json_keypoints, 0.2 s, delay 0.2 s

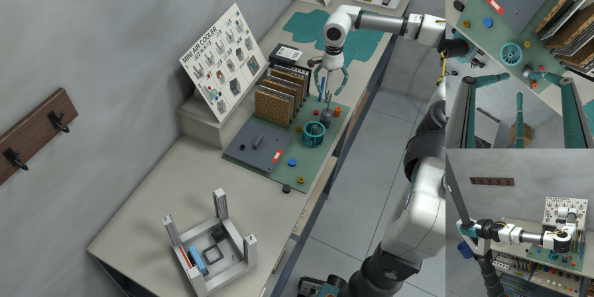R 380 -540 221, -5 -1 -100, 18 -98 0, 53, tips 0 -33 199, 28 16 200, -28 16 199. Base. Camera 160 542 1217, 36 -52 -78, -87 -49 -7
{"arm": {"points": [386.0, -539.7, 341.1, 372.8, -504.7, 221.4, 386.2, -576.2, 221.1], "thumb": [0.0, -32.9, 199.3], "index": [28.4, 16.3, 199.5], "middle": [-28.4, 16.2, 199.3]}, "base": [0.0, 0.0, 0.000]}

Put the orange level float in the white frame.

{"arm": {"points": [362.6, -643.7, 299.8, 346.5, -610.2, 180.0, 363.7, -681.0, 180.1], "thumb": [0.0, -33.3, 199.3], "index": [28.5, 16.3, 199.5], "middle": [-28.4, 16.0, 199.2]}, "base": [0.0, 0.1, 0.000]}
